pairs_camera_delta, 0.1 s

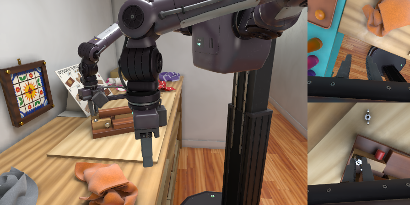R -285 45 1038, 4 95 32, 72 -25 65, 12. L -15 120 485, 4 94 32, -12 -32 94, 31. Base. Camera 1279, -4 -95 -32

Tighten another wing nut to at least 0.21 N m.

R: position x=+0 y=+0 z=+0 rotation rx=+0.3 ry=+6.0 rz=+2.0 grip=-12 | L: position x=+0 y=+0 z=+0 | base forward=+0 left=+0 turn_left=+0.0
